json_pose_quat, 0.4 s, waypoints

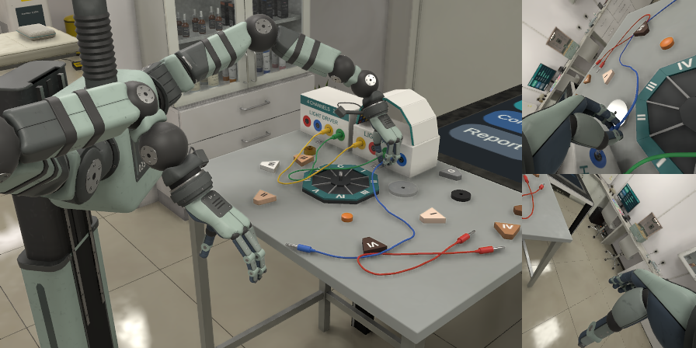R 377 -302 201, 0 0 -100, 95 -30 0, 81, tips 13 -10 103, 18 89 104, 3 90 105, -11 90 102. L 606 377 63, -1 5 -100, -73 68 4, 7, tips 12 -28 105, 20 -47 106, 6 -50 105, -9 -36 47. Base. Camera 579 -1019 718, -19 87 -45, 98 19 -3
{"right": {"position": [0.377, -0.302, 0.201], "rotation": [0.000, 0.805, 0.593, -0.002], "gripper": 0.081, "thumb": [0.013, -0.010, 0.103], "index": [0.018, 0.089, 0.104], "middle": [0.003, 0.090, 0.105], "ring": [-0.011, 0.090, 0.102]}, "left": {"position": [0.606, 0.377, 0.063], "rotation": [0.004, -0.400, 0.916, 0.024], "gripper": 0.007, "thumb": [0.012, -0.028, 0.105], "index": [0.020, -0.047, 0.106], "middle": [0.006, -0.050, 0.105], "ring": [-0.009, -0.036, 0.047]}, "base": [0.000, 0.000, 0.000]}

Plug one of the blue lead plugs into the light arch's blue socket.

{"left": {"position": [0.609, 0.380, 0.050], "gripper": 0.000, "thumb": [0.013, -0.042, 0.100], "index": [0.019, -0.041, 0.103], "middle": [0.005, -0.044, 0.103]}}
